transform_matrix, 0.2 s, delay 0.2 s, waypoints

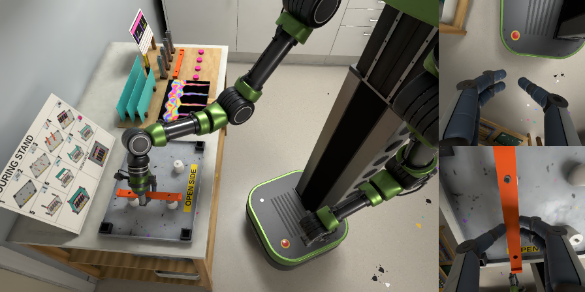R 687 -80 883, -1 -4 -100, -45 -89 4, 17, tips 0 -17 144, 12 18 146, -12 18 146. L 147 223 602, 5 0 -100, -100 0 -5, 20, tips 0 19 145, 12 -18 146, -12 -18 146. Base. Camera 597 399 1748, -20 -54 -82, -93 37 -2
right matrix: 0.894 -0.448 -0.012 0.687 -0.448 -0.893 -0.038 -0.080 0.006 0.039 -0.999 0.883; gripper: 0.017; thumb: 0.000 -0.017 0.144; index: 0.012 0.018 0.146; middle: -0.012 0.018 0.146
left matrix: 0.000 -0.999 0.045 0.147 -1.000 0.000 0.000 0.223 0.000 -0.045 -0.999 0.602; gripper: 0.020; thumb: 0.000 0.019 0.145; index: 0.012 -0.018 0.146; middle: -0.012 -0.018 0.146
base: 0.000 0.000 0.000

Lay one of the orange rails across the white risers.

right matrix: 0.893 -0.449 -0.011 0.686 -0.449 -0.893 -0.038 -0.080 0.007 0.039 -0.999 0.869; gripper: 0.003; thumb: 0.000 0.012 0.130; index: 0.012 -0.009 0.133; middle: -0.012 -0.009 0.134
left matrix: 0.000 -0.999 0.045 0.147 -1.000 0.000 0.001 0.223 -0.001 -0.045 -0.999 0.602; thumb: 0.000 0.020 0.146; index: 0.012 -0.018 0.147; middle: -0.012 -0.018 0.147
base: 0.000 0.000 0.001
